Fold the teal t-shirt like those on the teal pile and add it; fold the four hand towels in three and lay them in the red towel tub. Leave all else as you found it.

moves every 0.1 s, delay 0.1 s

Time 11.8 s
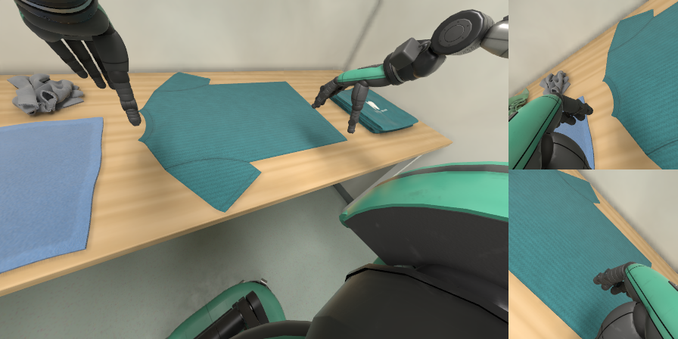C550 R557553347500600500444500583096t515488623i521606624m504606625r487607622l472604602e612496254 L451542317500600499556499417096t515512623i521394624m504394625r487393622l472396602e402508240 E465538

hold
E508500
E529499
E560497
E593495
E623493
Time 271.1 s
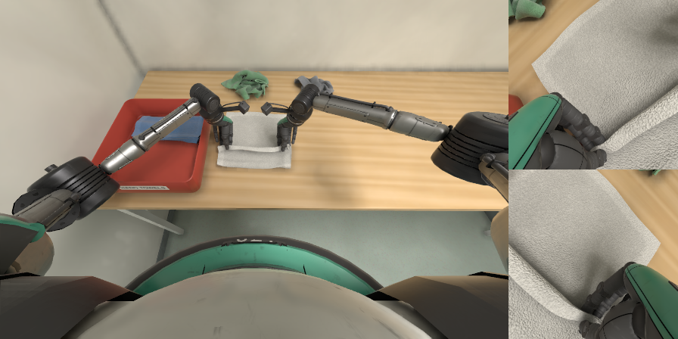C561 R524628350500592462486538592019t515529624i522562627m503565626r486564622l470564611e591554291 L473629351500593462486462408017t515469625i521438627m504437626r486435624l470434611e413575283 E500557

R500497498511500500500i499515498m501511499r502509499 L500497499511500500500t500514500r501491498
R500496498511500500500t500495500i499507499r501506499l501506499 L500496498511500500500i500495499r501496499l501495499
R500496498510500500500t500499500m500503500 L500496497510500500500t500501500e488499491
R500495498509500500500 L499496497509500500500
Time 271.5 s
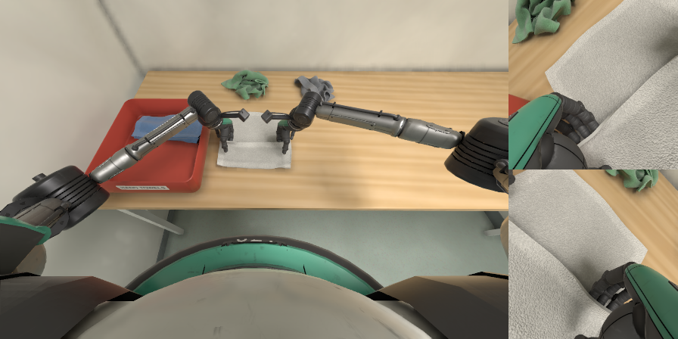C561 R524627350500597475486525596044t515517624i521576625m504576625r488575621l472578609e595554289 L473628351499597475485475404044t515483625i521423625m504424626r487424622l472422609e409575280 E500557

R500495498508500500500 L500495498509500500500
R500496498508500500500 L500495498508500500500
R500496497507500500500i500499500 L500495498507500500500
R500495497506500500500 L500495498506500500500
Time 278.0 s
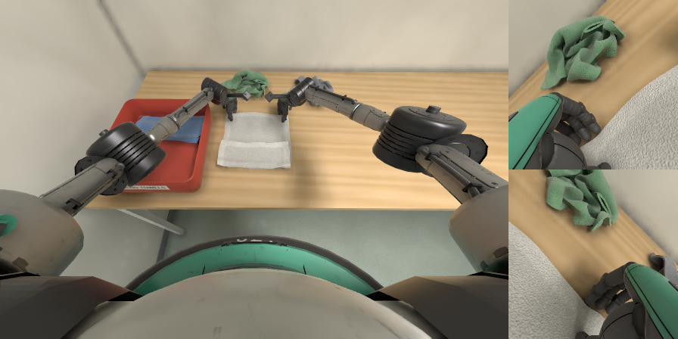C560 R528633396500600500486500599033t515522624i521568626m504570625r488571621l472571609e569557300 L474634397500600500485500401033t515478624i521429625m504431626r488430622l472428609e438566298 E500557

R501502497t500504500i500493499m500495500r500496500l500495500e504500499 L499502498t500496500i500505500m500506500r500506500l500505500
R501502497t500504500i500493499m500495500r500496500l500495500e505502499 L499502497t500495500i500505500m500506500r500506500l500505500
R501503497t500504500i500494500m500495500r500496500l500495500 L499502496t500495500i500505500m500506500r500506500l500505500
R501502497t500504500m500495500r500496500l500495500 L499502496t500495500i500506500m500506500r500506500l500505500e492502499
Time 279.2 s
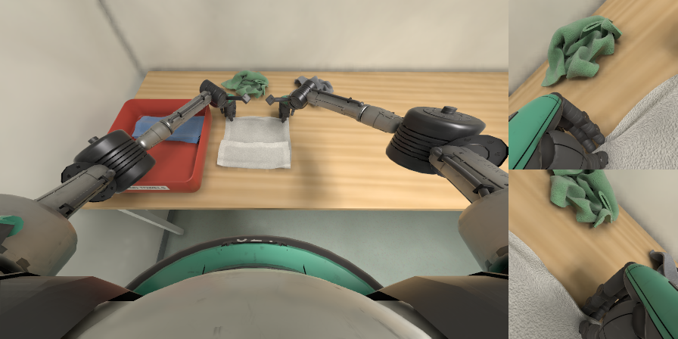C561 R528633392499600500486500599004t515534624i522552626m504554626r488557621l472553609e574557299 L474634394500600501485501401006t516466625i521444627m504447627r487451622l472446609e432569295 E500557

Rt500503500i499496499m500498499r500494500 Lt500491498i500508498m500506497
R501503499t500507498i499493498m500497498r500493500 Lt500485496i499508497m501507497
Rt501512496i499490497m500496497 Lt501481494i499508497m501509496
Rt501514496i499489496m500494497
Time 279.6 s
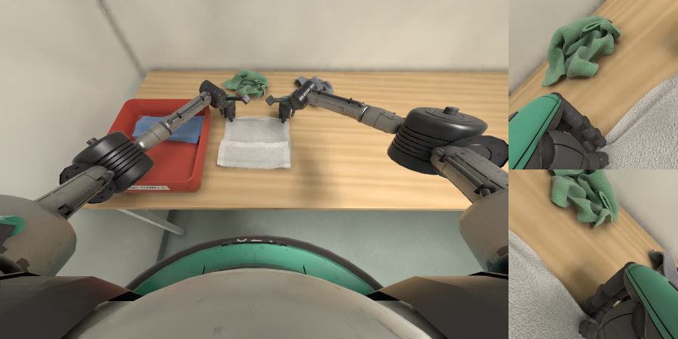C560 R528632392499600500486500599003t515535625i521553626m504553626r488549622l472549609e574557299 L474634393500600500485500401004t516466626i521447626m504448628r487452621l472451609e432569295 E500557

hold
hold
R501500499 L498501499
R501497498 L498498497
R501493496 L499494496
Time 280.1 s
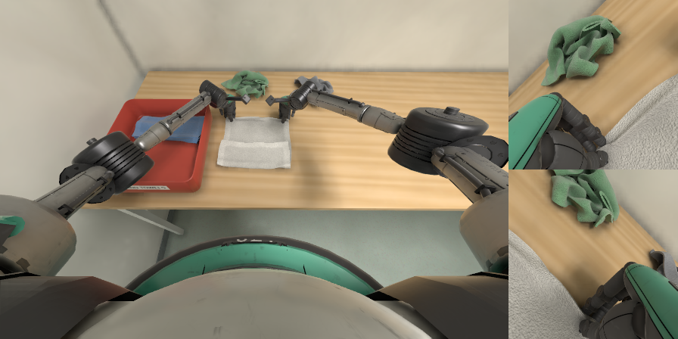C560 R529632391500600500486500599002t515535625i522552626m503553626r488547621l472549609e575557299 L473634393500600500485500401003t516466625i522447626m504448628r487452621l472451609e431569295 E500557

R500489495 L499489495
R500486495 L500486494
R500486495 L499487494
R500489495 L500490495
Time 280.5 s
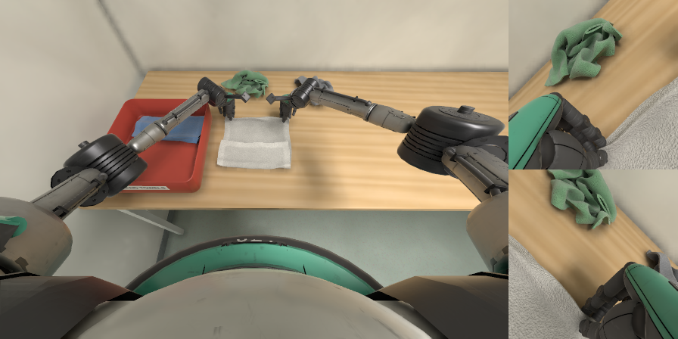C561 R529628389500600500486500599002t515535625i522552626m503553626r488547621l472549609e580555297 L473629390500600500485500401001t516464625i522448626m504449627r487453621l472451609e427569293 E500557

R500493497 L500493497
R500496498 L500496498
hold
hold
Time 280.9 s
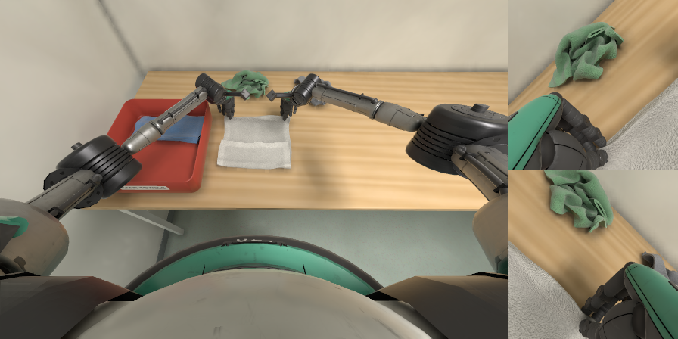C561 R529625388500600500486500599002t515535625i522552626m503553626r488547621l472549609e581554297 L473627389500600500485500401001t516464625i522448626m504449627r487453621l472451609e425569293 E500557

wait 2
L500499500
R500497499501500500500 L500496500501500500500
R500493498503500500500 L500493498503500500500
R500487494505500500500 L499488493505500500500
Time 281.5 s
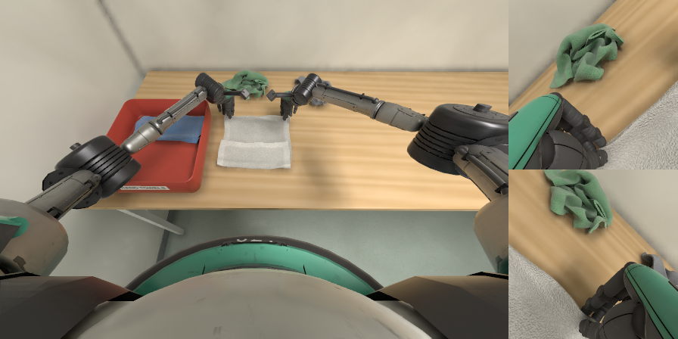C561 R529624388500600501486499599002t515535625i522552626m503553626r488547621l472549609e581554297 L473626389500600501485501401001t516464625i522448626m504449627r487453621l472451609e425569293 E500557

R499484488506500500500 L499483487507500500500
R499483481507500500500e523494490 L499482480508500500500
R498485475508500500500 L499485475507500500500
R498488472507500500500 L498488472507500500500
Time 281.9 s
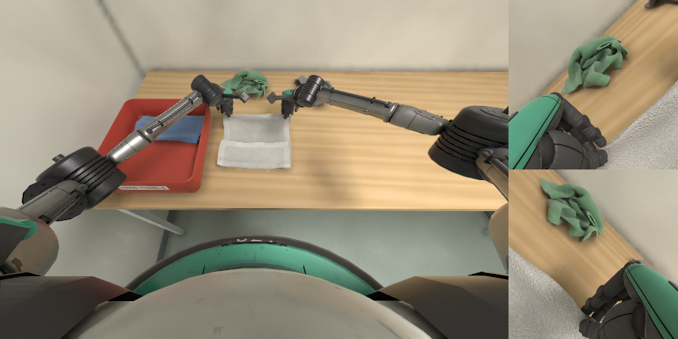C561 R528617381500599512486488598002t516535625i522552626m503553627r488547621l472549609e591552292 L473619382500599512485512402001t516464625i522448626m504449627r487453621l472451609e415573286 E500557

R498491471506500500500 L498490470507500500500e476504480
R498494471506500500500 L498494469506500500500
R498496470506500500500 L498497469505500500500
R498500469505500500500 L498500469505500500500
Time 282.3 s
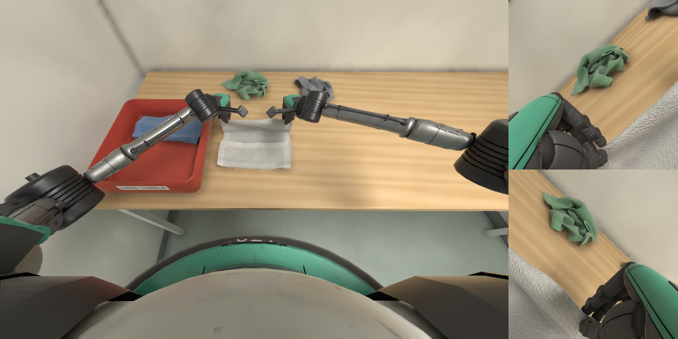C561 R528615371500598521487480597002t516536625i522552626m503553627r488547621l472549609e597553287 L472616371500598521485521403001t516464625i522448626m504449627r487453621l472451609e407574280 E500557

R498501469505500500500 L498501469505500500500
R498503470505499500500 L498503469505500500500
R498505470506499500500e510504487 L498505469506500500500
R498508470506500500500 L499508470506500500500
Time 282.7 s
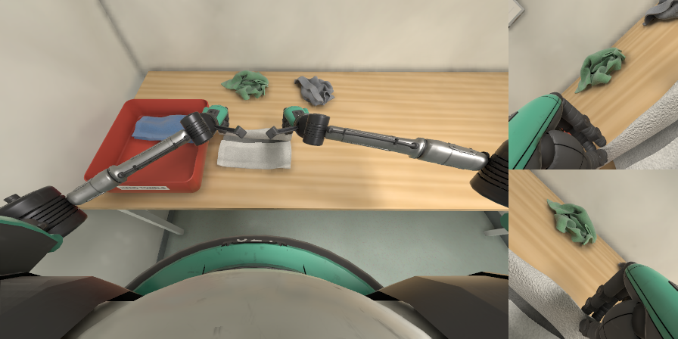C561 R527615357500595530486471595002t516536625i522552626m503553627r488547621l472549609e604556279 L471617357500595530486530406000t516464625i522448626m504449627r487453621l472451609e399578267 E500557

R498510471506500500500 L499510471506500500500e488503479
R498513473507500499500 L499513472506500500500e490502479
R499516475507500499500 L498517473507500501500
R499518479507500500500 L498519479508500501500
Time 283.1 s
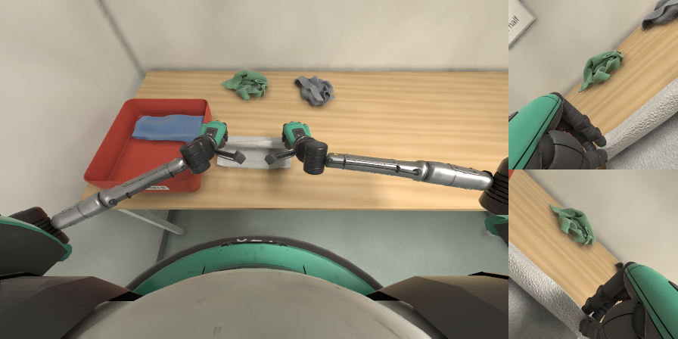C561 R526619347500593538486462592002t516536625i522552626m503553627r488547621l472549609e606559275 L471621346500593538486537408000t516464625i522448626m504449627r487453621l472451609e395578260 E500557

R499519484507500500500 L499519485507500500500
R499515491506500500500 L500515491505500500500
R499510496504500500500 L500510496503500500500
R500505500 L500505499502500500500
